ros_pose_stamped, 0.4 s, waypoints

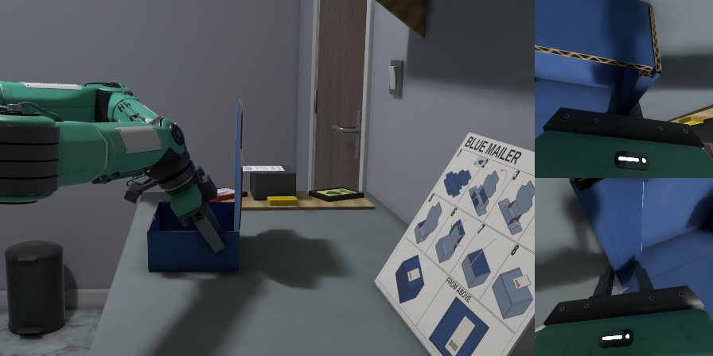R 648 -105 921, 50 21 -84, 3 97 26, 36. L 644 122 894, 53 -2 -85, 4 100 0, 9. Base. Camera 596 -1291 1255, 12 98 -19, 99 -11 2
right_pose: {position: {x: 0.6485, y: -0.1045, z: 0.9212}, orientation: {x: 0.048, y: 0.959, z: 0.121, w: 0.253}}
right_gripper: {position: 0.0362}
left_pose: {position: {x: 0.6440, y: 0.1219, z: 0.8938}, orientation: {x: 0.021, y: 0.961, z: -0.004, w: 0.276}}
left_gripper: {position: 0.0087}
base: {forward: 0.0000, left: 0.0000, turn_left: 0.000}

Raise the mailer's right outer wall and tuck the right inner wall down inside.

right_pose: {position: {x: 0.6485, y: -0.1045, z: 0.8952}, orientation: {x: 0.014, y: 0.960, z: -0.009, w: 0.279}}
right_gripper: {position: 0.0360}
left_pose: {position: {x: 0.6440, y: 0.1219, z: 0.8918}, orientation: {x: 0.021, y: 0.962, z: -0.007, w: 0.274}}
left_gripper: {position: 0.0005}
base: {forward: -0.0001, left: -0.0002, turn_left: -0.001}
